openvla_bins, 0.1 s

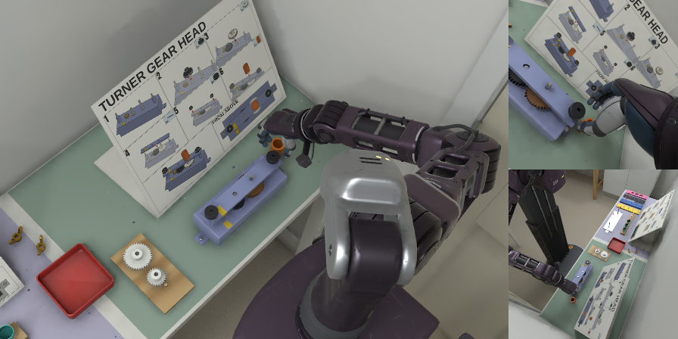R 44 -48 1420, -8 47 88, -81 -55 21, 33, tips 16 14 105, 20 60 105, 5 60 105, -9 33 56, -18 33 50. Base. Camera 1323, 8 -47 -88

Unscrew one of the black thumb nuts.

123 135 124 128 128 128 86 128 128 128 128 128 128 128 128 128 128 128 128 128 128 128 128 128 128
